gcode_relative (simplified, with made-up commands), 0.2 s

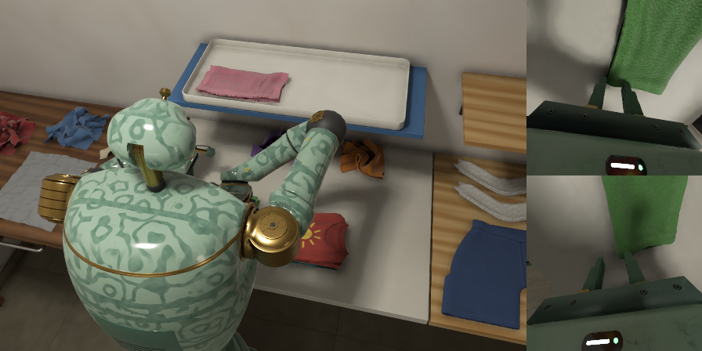R 332 -77 55, 13 0 -99, 99 -1 13, 36. L 461 148 28, -12 0 -99, -99 -1 12, 28. Base. Camera -476 -388 1217, 64 19 -74, 24 -97 -4

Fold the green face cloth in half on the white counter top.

T2 G91 G1 X2.9 Y0.1 Z-9.4 A-0.1 B2.4 C-0.1 S26.0
